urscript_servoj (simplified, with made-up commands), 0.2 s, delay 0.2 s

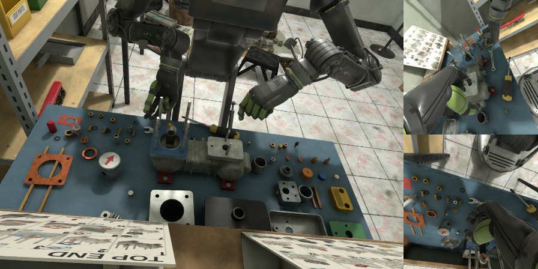R joints -14 29 -33 139 -14 -89 -115, 335 -220 102, 90 -32 -29, -22 21 -95, 19, tips 16 32 123, 23 66 125, 6 66 124, -10 40 66, -22 39 59. L joints 39 40 -46 124 66 -77 -9, 370 74 182, 0 0 -100, -31 95 0, 39, tips 15 -10 124, 15 -84 125, 7 -43 74, -10 -40 66, -21 -39 60. Torso joints 458. Base. Camera 892 -154 662, -66 13 -74, -1 98 18
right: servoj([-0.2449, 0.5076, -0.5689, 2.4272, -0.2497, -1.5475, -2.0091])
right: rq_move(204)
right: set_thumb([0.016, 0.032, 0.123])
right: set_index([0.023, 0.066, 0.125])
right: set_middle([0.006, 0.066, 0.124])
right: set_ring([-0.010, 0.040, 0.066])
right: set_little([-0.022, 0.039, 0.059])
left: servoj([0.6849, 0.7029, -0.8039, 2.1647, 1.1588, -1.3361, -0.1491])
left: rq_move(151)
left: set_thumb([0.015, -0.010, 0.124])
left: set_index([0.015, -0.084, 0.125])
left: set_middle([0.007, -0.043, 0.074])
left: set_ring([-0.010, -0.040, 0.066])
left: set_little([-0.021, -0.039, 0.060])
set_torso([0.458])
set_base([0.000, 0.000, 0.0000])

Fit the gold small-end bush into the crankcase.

right: servoj([-0.1977, 0.5257, -0.6060, 2.4538, -0.2123, -1.5137, -2.0692])
right: rq_move(184)
right: set_thumb([0.015, 0.026, 0.124])
right: set_index([0.024, 0.068, 0.125])
right: set_middle([0.006, 0.068, 0.125])
right: set_ring([-0.010, 0.040, 0.067])
right: set_little([-0.021, 0.039, 0.060])
left: servoj([0.6855, 0.7026, -0.8038, 2.1639, 1.1594, -1.3364, -0.1497])
left: set_thumb([0.015, -0.009, 0.125])
left: set_ring([-0.010, -0.040, 0.065])
set_base([0.000, 0.000, 0.0001])
